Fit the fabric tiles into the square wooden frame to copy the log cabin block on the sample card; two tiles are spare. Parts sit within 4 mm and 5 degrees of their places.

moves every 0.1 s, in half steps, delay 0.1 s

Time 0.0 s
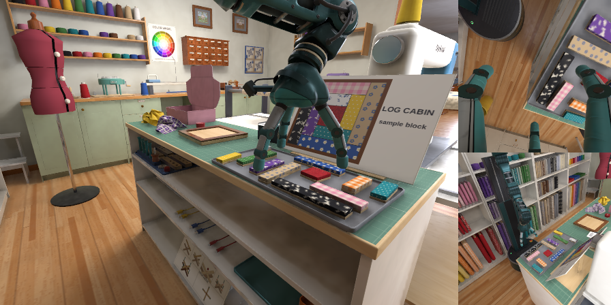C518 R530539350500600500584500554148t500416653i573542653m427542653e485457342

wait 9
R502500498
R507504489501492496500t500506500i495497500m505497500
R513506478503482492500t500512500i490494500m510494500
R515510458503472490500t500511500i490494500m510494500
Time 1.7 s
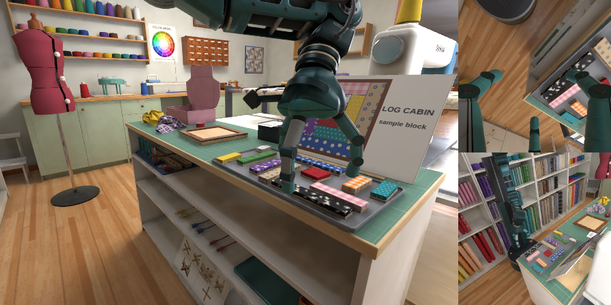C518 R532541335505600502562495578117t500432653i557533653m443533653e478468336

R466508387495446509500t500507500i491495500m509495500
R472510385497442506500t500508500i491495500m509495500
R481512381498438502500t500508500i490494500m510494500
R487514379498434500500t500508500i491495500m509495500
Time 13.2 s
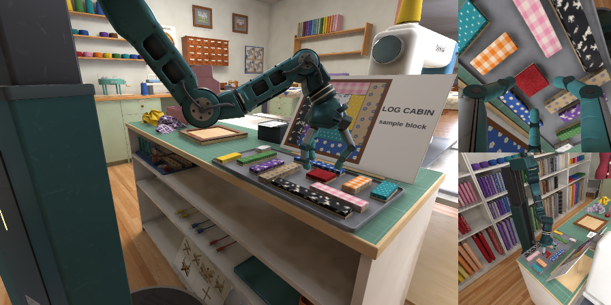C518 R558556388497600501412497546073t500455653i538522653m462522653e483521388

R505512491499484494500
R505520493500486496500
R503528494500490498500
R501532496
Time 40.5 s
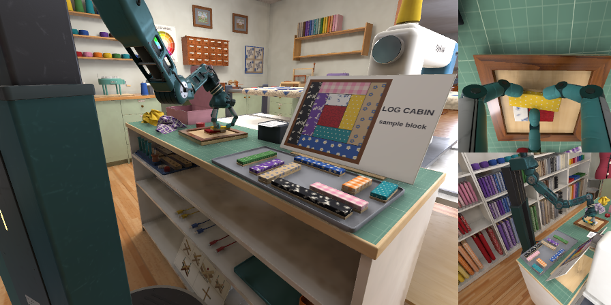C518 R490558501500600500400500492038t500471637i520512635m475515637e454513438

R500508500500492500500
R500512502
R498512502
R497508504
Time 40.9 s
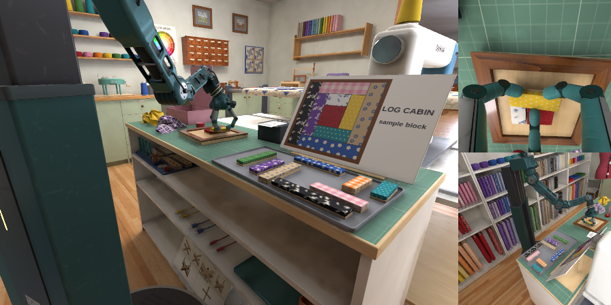C518 R490560501500600500401500487038t500471637i520512635m475515637e453513437

R497506506
R499506504
R498506500
hold
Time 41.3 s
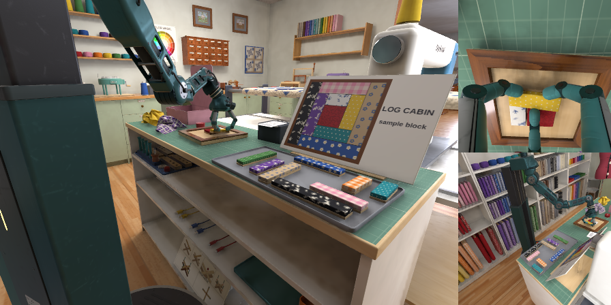C518 R490561502500600500401500487038t500471637i520512635m475515637e453513438

R500500500
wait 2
Ri498499499m507496497
Rt500499500i501501500m503498498
Rt500498499i506503501m499501499
Rt500497500i508504502m497502500
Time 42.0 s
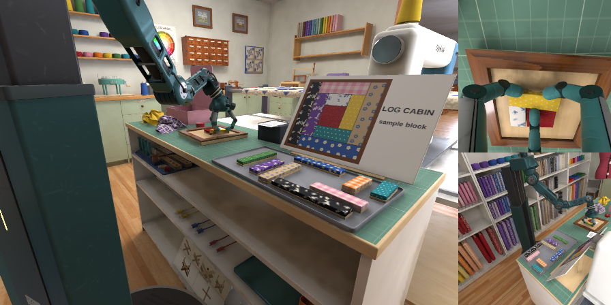C518 R490561502500600500401500487038t500471637i520512635m475515637e453513437

Ri507504501m497502500
Rt500499500
R500492498
R501478494
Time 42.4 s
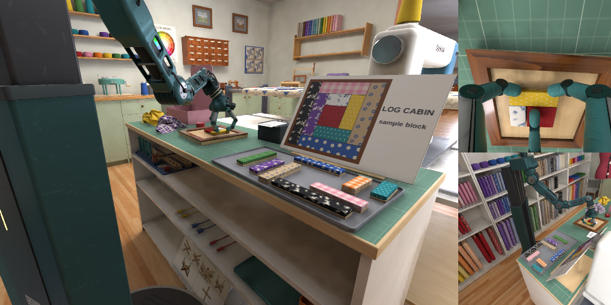C518 R490561502500600500401500487047t500468637i528516636m472516637e453513437

R510466481500504500500
R525462459500508500500
R540468435500512500500i499500500
R555478411500518500500
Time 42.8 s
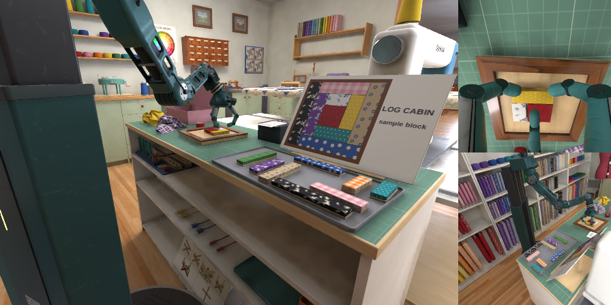C518 R492555498500600500400500490048t500468636i528516636m472516637e454514435

R566486399500520500500
R570494395498522500500
R570498399498520500500
R572500398498522500500
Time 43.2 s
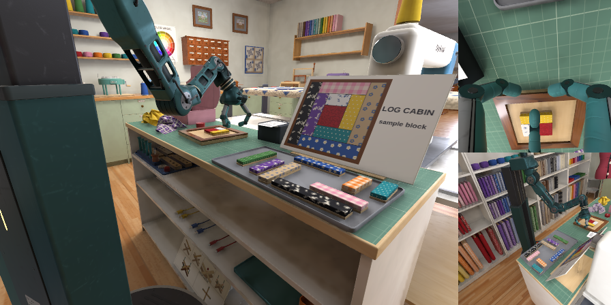C518 R504552478500600501400500504048t500468636i528516636m472516637e458520425

R572500398498522500500
R574500398498522498500
R574500398500520498500
R572500398500520500500
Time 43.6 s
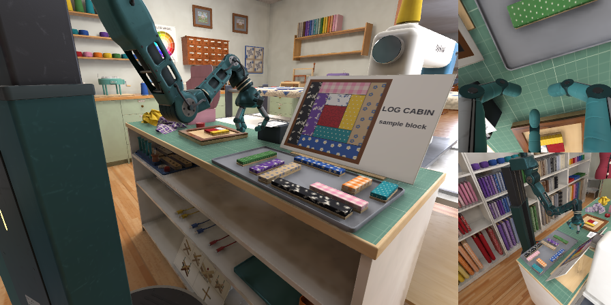C518 R519552457500600500402500519048t500468636i528516636m472516637e464524415

R572500398500520500500
R574500400498522498500
R574500400498522498500
R574500398498522498500
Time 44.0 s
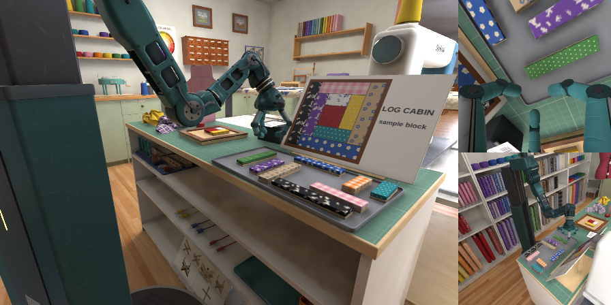C518 R534552435500600501406500534048t500468636i528516636m472516637e470524407

R572500398500520500500
R572500398500520500500
R572498398500522498500
R572498398498522498500
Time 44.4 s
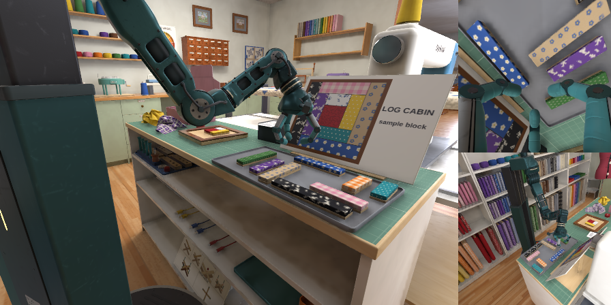C518 R550552414500600501412499547048t500468636i528516636m472516637e479522400

R570498399498520498500
R572498398500520498500
R572500398500522498500
R572502398500522498500
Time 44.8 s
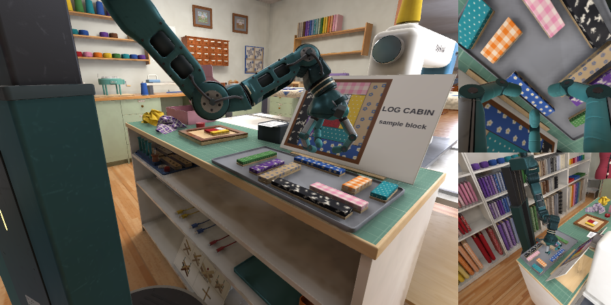C518 R564552393500600500420500560048t500468636i528516636m472516637e489516392

R568506401500520498500
R561512410500518498500
R550518427498516498500
R536524449498512498500
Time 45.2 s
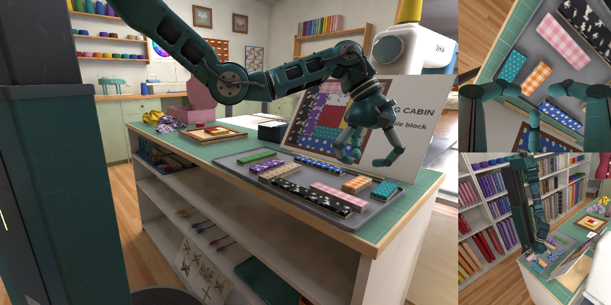C518 R578553372500600501430499571048t500468636i528516636m472516637e501506384

R524526469
R512520486500502498500
R503512496
hold
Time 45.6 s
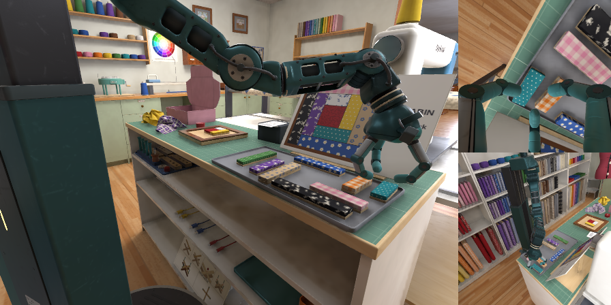C518 R584558364500600500434500575048t500468636i528516636m472516637e506499380

R500502500
hold
hold
hold
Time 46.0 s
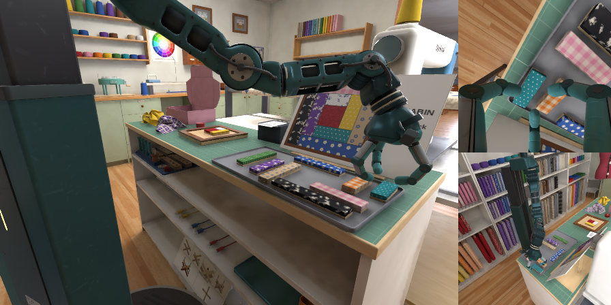C518 R584559364501600500434500575048t500468636i528516636m472516637e506499380

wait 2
R498506500500502502500t500498502i501501502m499501502
R498512500
R500520502
R500526502500502500500
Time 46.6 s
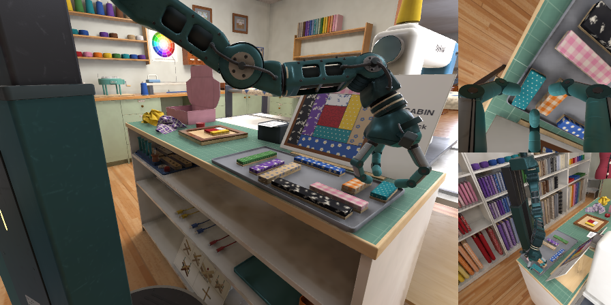C518 R584561364500600500435500576051t500466638i529517638m471517638e506498380

R500524502
R500520500
R500514500
R500510500
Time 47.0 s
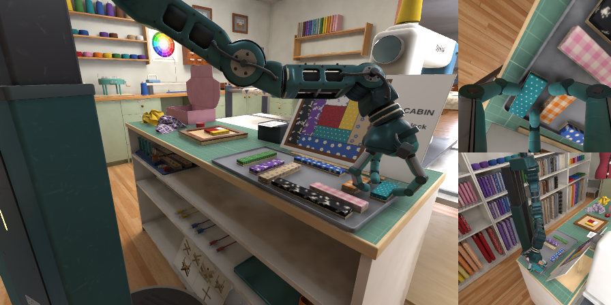C518 R584565364500600500435499576051t500466638i529517638m471517638e507497380

R500504500
hold
hold
Rt500506498i495497498m505497498
Ri491495498m509495498
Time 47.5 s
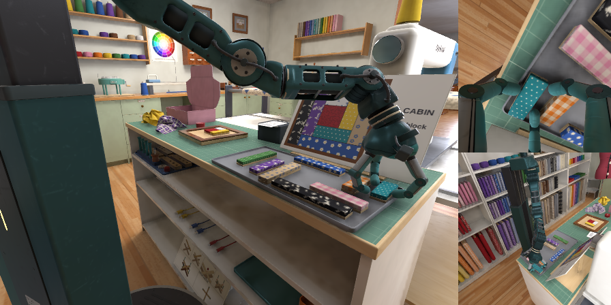C518 R584566364500600500435500576051t500466638i529517638m471517638e508497380

Ri495497498
Rt500497500i496498499m503498499
Rt500498501i498499499
Rt500501499i496498498m503498497
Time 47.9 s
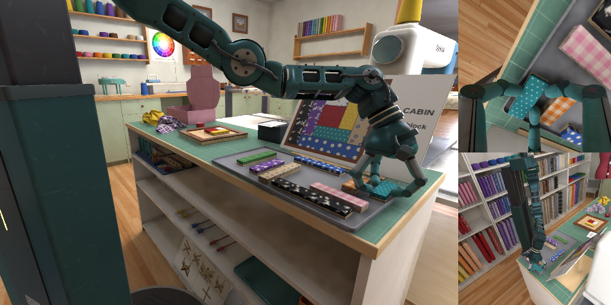C518 R584566364500600500435500576040t500468637i523513637m477513637e508497380

Rt500504499i494497497m506497497
hold
Rt500504497
Rt500505497
hold
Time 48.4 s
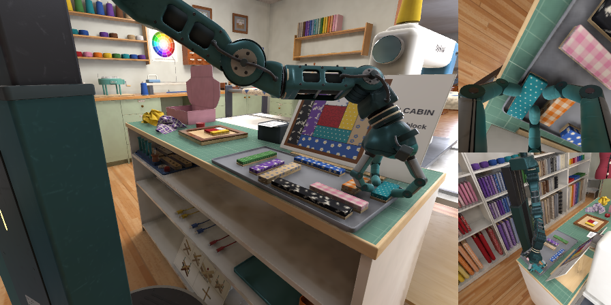C518 R584566364500600500435500576035t500468637i520511635m480512635e508497380

hold
R500492500
R500476500
R495458507500498500500
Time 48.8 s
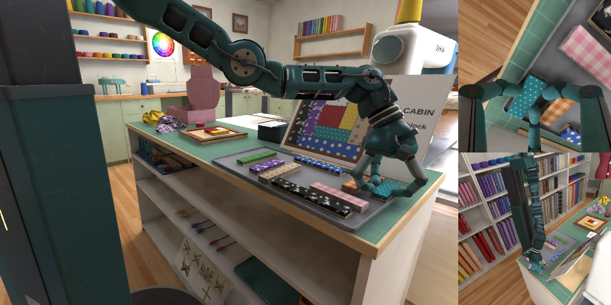C518 R584566364500600500435500576035t500468637i520511635m480511635e507497380

R486448516500494500500
R468450538500488500500
R445458563498480500500
R428472583500474502500
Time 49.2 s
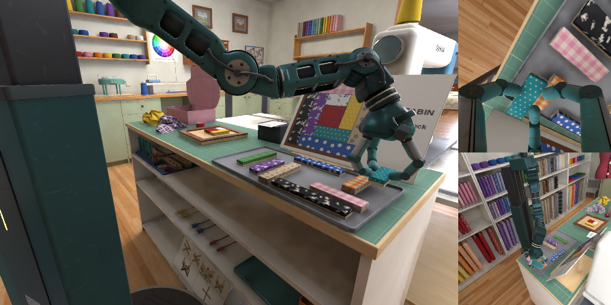C518 R581556368500600500432500573034t500468637i519511635m481511635e503503382

R420486590500472502500
R419494595500470502500
R417500595500470502500
R419502595500470502500
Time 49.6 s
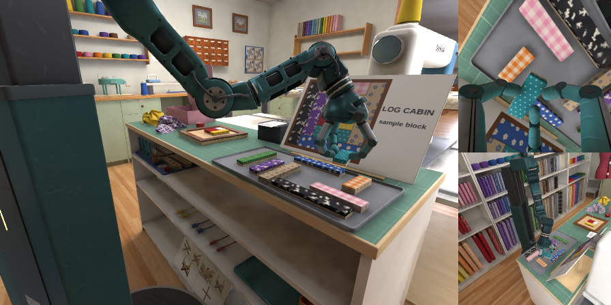C518 R565552386500600499419501559034t500468637i519511635m481511635e489516389

R419502595500470502500
R419502597500468502500
R417502597502470502500
R417502597502470502500
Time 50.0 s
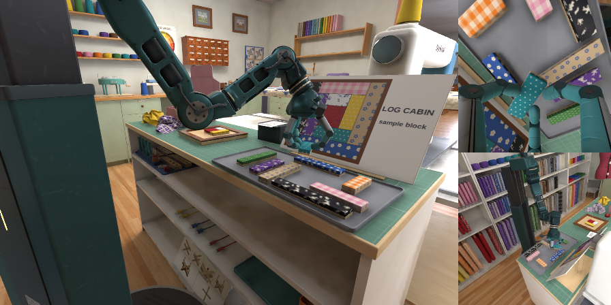C518 R549552406500600499408501540034t500468637i519511635m481511635e476524395

R419500595500470502500
R419500595500470502500
R419500595500470502500
R419502595502470502500
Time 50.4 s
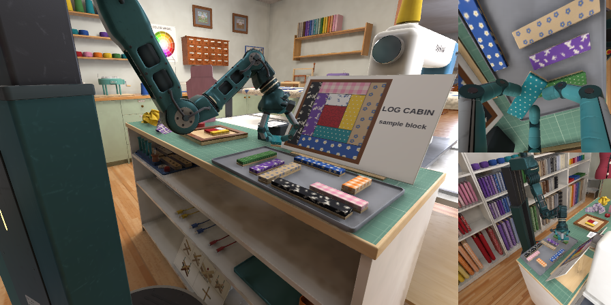C518 R532552425500600499402500519034t500468637i519511635m481511635e465528400

R419502595502470502500
R419502595500470502500
R419500595500470502500
R421500594502470502500
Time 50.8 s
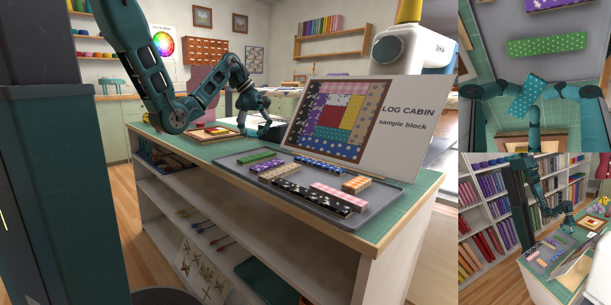C518 R515552445500600499400500497034t500468637i519511635m481511635e458529405

R419500597502470500500
R419498595502470500500
R419500595500470502500
R419500595500470502500
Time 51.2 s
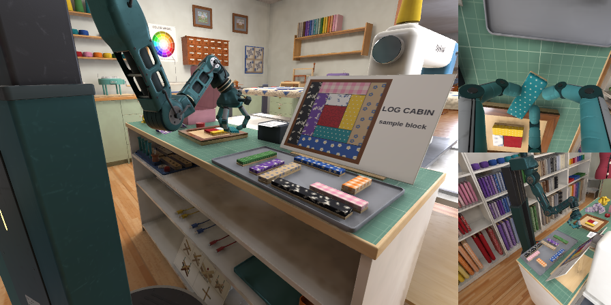C518 R498552465501600499403500476034t500468637i519511635m481511635e453528412

R419502595502470502500
R424504588502472502500
R429508581502474500500
R442512568502480500500
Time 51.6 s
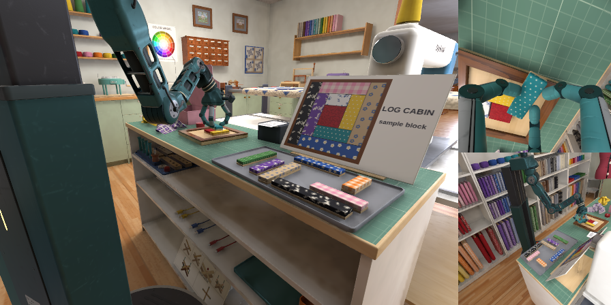C518 R482553485500600499410499456034t500468637i519511635m481511635e448525421

R456518552502484502500
R470520534500490502500
R484516518500494500500
R493510507
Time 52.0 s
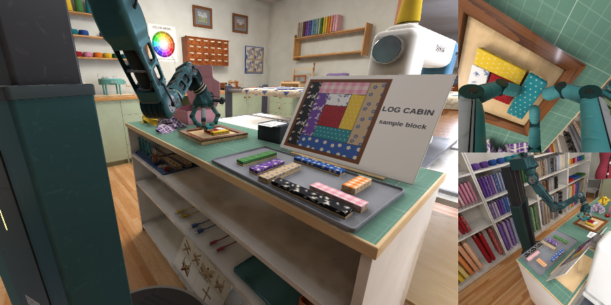C518 R472556496500600499416499445034t500468637i519511635m481511635e445522427

hold
hold
R502500500
hold
hold
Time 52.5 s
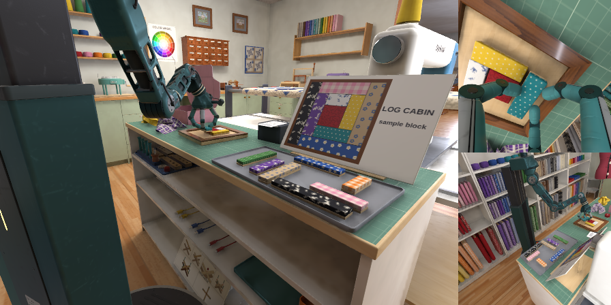C518 R471558497500600499417500444034t500468637i519511635m481511635e445522427

hold
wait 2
R498502498502498500500
R498504498
R498506498
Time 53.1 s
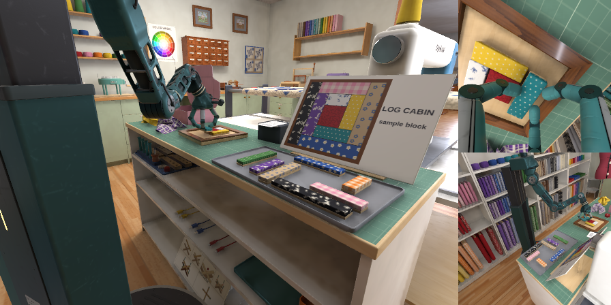C518 R471558497500600500417500444034t500468637i519511635m481511635e445522426

R500508500
R502512500
R502510502
R504508503
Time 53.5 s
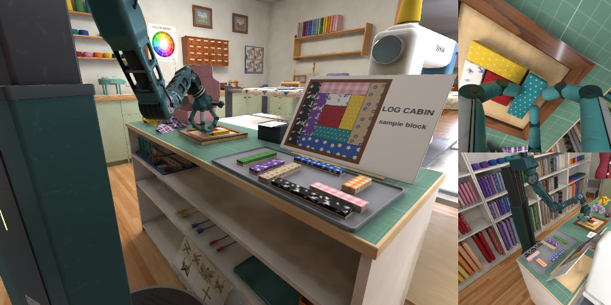C518 R471560497500600500417500444034t500468637i519511635m481511635e445523425

R504506503
R504506501
hold
R500502500
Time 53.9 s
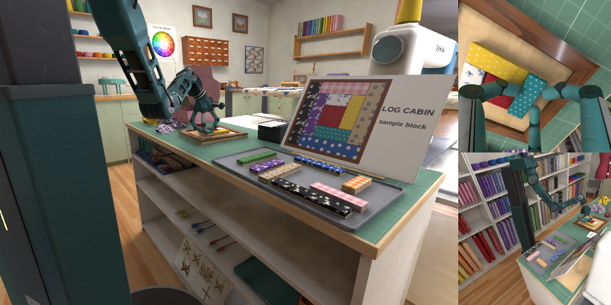C518 R472561497500600500417500444034t500468637i519511635m481511635e445523426

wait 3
Rt500504498i498499499m502499499
Rt500502499i502501500m498501500
Rt500501499i507504501m493504501
Rt500500499i509505502m491505502
Rt500499500
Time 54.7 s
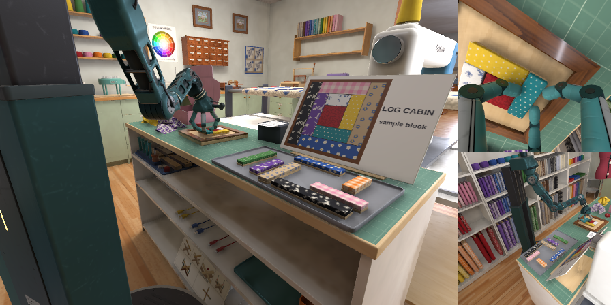C518 R472562497500600500417500444037t500469636i521512635m479512635e445523425

hold
R502490498m499501500
R503476494500502500500
R513464478500510500500
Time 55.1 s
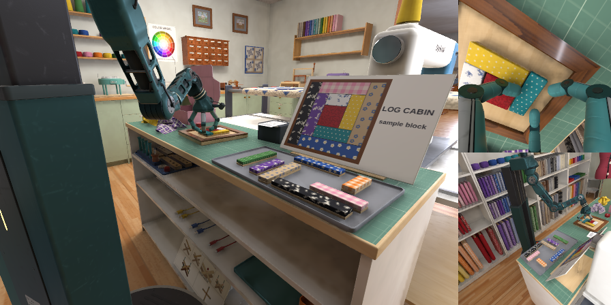C518 R472561497500600500417500444048t500468636i528516637m472516637e445523425

R527462456500522500500
R544470428500534502500
R557480406500544502500
R565490391498550500500
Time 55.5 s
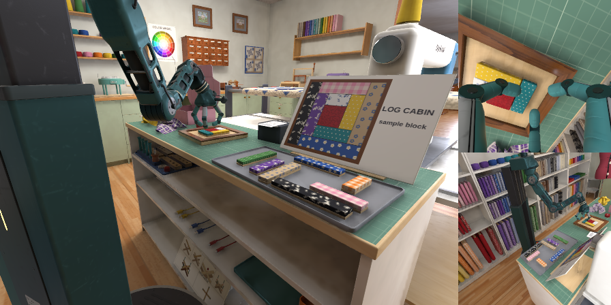C518 R477554489500600501410500456048t500467636i528516637m472516637e447524423

R567496389498552500500
R569500387498552500500
R569500387498554500500
R569502389498554500500
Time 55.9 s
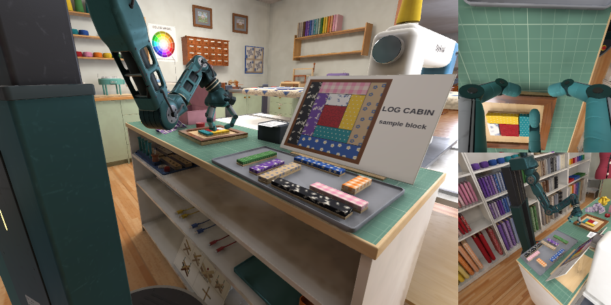C518 R490552466499600501400500491048t500467636i528516637m472516637e450528412

R569502387498554500500
R567502387498552500500
R567500387498552498500
R569502389496552499500
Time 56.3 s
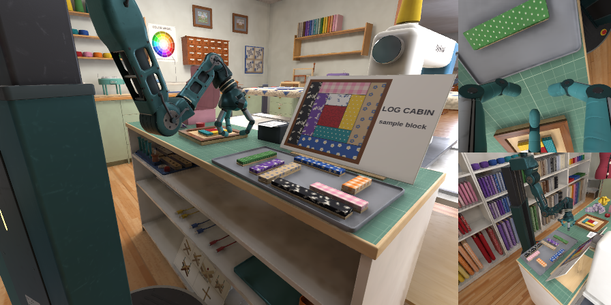C518 R504552443499600502404499528048t500467636i528516637m472516637e453530404

R569504389496554500500
R565508393498552500500
R560512402498546500500
R551520419498538498500
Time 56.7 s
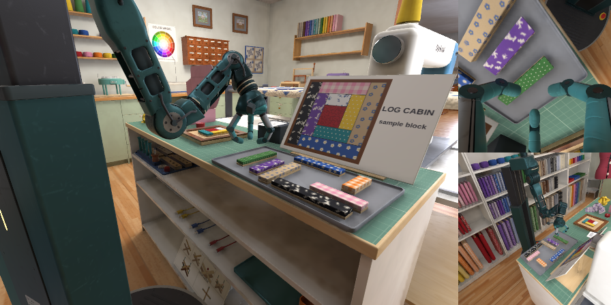C518 R517553420499600501421499562048t500467636i528516637m472516637e458530398

R537526439498528498500
R523528461498518498500
R512522480
R505514493
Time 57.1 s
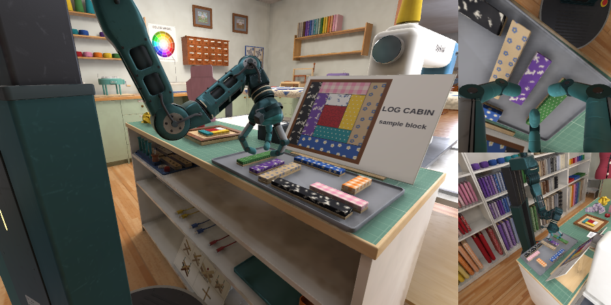C518 R525558406499600501436499577048t500467636i528516637m472516637e461530395

R500506500500502500500
hold
hold
hold
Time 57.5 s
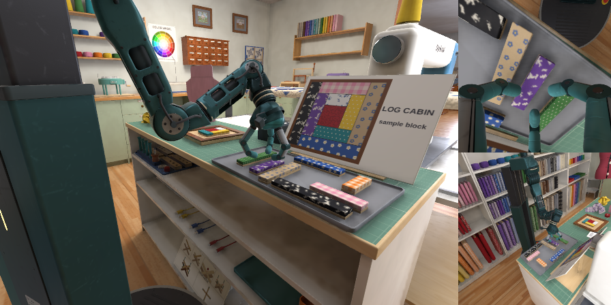C518 R526560406500600501438499578048t500467636i528516637m472516637e461530394

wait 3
R500508498498500500500t500499502i501501502m499501502
R500518498
R500526498
R500528500500500498500
